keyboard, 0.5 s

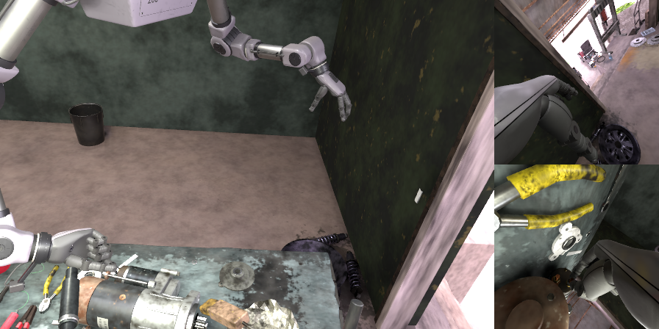R -256 657 538, 94 20 -26, 15 42 90, 0, tips 14 40 123, 21 52 124, 5 45 63, -12 43 55, -28 41 51. L 319 519 1136, 0 100 0, -89 0 46, 96, tips 15 12 123, 26 -105 124, 5 -106 125, -16 -106 122, -40 -102 103. Base. Camera 706, 4 55 83, 100 -7 0

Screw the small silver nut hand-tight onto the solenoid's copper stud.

R> r1 w1 i6 l1
